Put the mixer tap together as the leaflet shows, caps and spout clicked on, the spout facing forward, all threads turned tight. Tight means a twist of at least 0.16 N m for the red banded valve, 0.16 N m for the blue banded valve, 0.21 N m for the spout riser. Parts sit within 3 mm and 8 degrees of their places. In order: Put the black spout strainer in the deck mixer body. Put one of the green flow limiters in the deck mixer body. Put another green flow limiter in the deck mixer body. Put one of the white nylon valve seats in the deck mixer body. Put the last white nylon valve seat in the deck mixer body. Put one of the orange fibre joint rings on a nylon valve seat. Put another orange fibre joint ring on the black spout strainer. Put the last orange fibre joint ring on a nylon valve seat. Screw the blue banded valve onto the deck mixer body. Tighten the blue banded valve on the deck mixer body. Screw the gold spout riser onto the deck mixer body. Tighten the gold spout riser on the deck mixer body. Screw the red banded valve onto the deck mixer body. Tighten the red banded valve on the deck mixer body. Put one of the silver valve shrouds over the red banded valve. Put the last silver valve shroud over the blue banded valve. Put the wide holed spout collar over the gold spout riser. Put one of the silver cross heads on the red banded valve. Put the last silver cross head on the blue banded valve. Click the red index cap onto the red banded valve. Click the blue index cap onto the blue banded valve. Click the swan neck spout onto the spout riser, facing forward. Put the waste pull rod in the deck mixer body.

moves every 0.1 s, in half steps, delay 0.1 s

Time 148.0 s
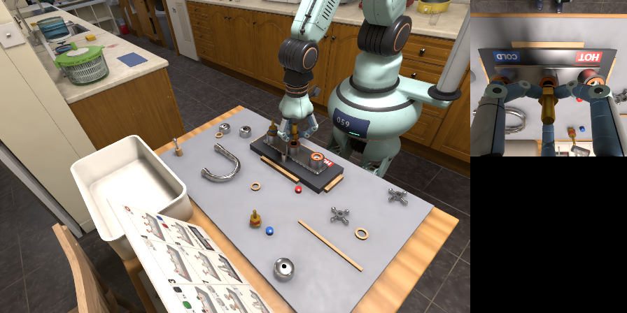C542 R529624406500600500517500401020t500482631i515508632m483509632e573495440

R498508500
R500508500i485488488
R500508500
R500508500
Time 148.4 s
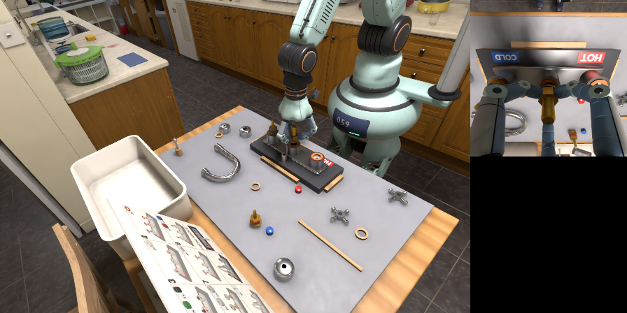C542 R528626406500600500517500401020t500482631i515508632m484509632e572496439

R500506500
R500504500
R500506500
R500506500
